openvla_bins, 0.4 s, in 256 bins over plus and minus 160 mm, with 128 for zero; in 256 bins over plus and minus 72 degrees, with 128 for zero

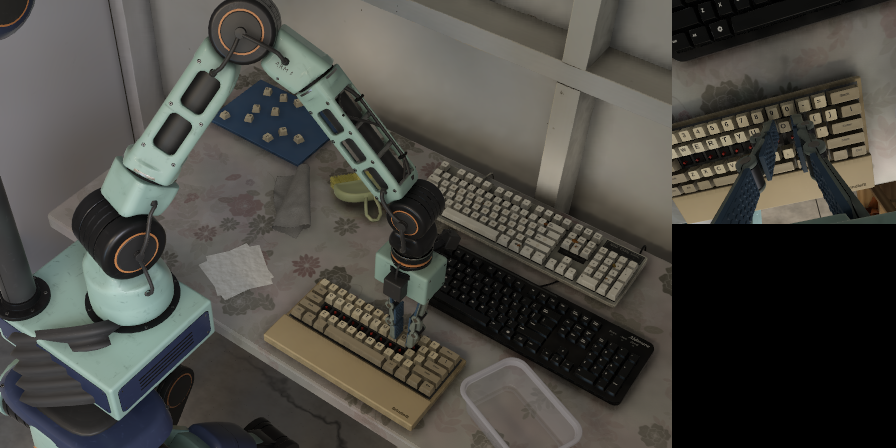R 113 174 1635, -1 70 71, 80 43 -41, 21. Base. Camera 1332, 0 -70 -71

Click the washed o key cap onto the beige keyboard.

128 127 126 128 128 128 36 128 128 128
